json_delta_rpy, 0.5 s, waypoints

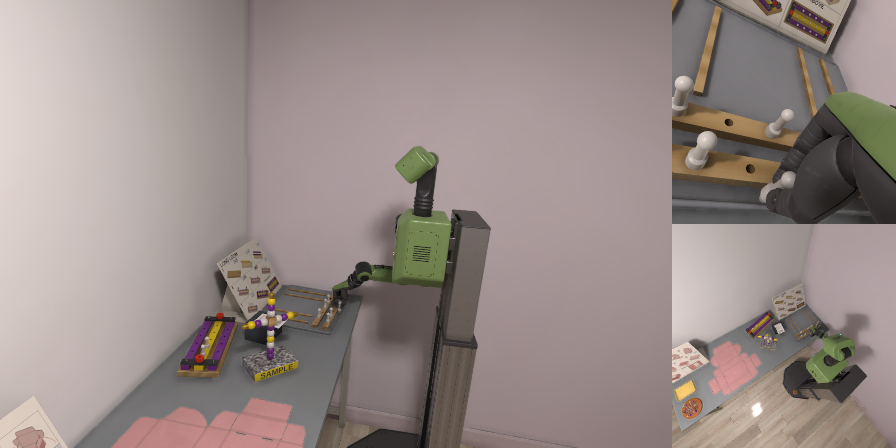R 343 -309 46, 0 0 -100, 86 -51 0, 0, tips 15 35 124, 16 55 126, 7 43 69, -10 41 61. Base. Camera 175 1384 895, 12 -96 -26, -99 -14 6

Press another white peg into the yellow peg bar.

{"arm": {"position": {"x": 9.7, "y": 3.7, "z": 50.6}, "rotation": {"roll": 0.4, "pitch": -0.4, "yaw": -7.1}, "thumb": {"thumb_x": 1.0, "thumb_y": 12.0, "thumb_z": -3.0}, "index": {"index_x": 1.9, "index_y": -11.8, "index_z": -4.6}, "middle": {"middle_x": 0.0, "middle_y": 0.6, "middle_z": -4.5}, "ring": {"ring_x": 0.0, "ring_y": 1.4, "ring_z": -4.1}}}
